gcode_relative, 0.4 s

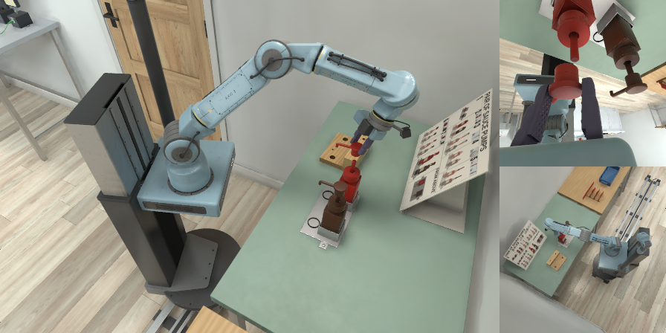R 616 -32 252, -31 -14 -94, 41 -91 0, 36. Base. Camera 434 -776 925, -14 68 -72, 99 15 -4

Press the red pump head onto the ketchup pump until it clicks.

G91 G1 X-1.2 Y-5.9 Z2.1 A0.1 B-0.2 C-2.4 S26.2
